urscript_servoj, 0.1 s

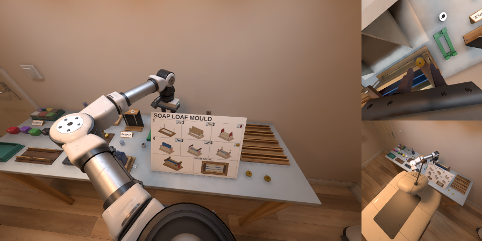R joints -61 100 88 94 80 91 -16, 761 123 1026, 0 0 -100, 31 95 0, 42. Torso joints 689. Base. Camera 252 8 1486, 73 7 -68, 10 -100 0
servoj([-1.0641, 1.7467, 1.5348, 1.6453, 1.3934, 1.5968, -0.2709])
rq_move(159)
set_torso([0.689])
set_base([0.000, 0.000, 0.0000])

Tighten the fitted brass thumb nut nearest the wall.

servoj([-0.9820, 1.7502, 1.5178, 1.5049, 1.3952, 1.6420, 0.0975])
set_base([0.000, 0.000, -0.0001])
